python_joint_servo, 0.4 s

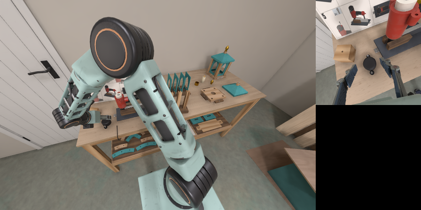R joints -24 33 34 111 -75 50 -64, 477 331 82, 57 -9 -82, -16 -99 -1, 82. Torso joints 281. Base. Camera -3 112 618, 66 -20 -72, -30 -96 0
arm.servo_j([-0.416, 0.579, 0.596, 1.930, -1.301, 0.870, -1.110])
arm.gripper.move(0.082)
torso.move(0.281)
base.move(0.000, 0.000, 0.000)

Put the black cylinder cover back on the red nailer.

arm.servo_j([-0.416, 0.583, 0.591, 1.936, -1.314, 0.859, -1.097])
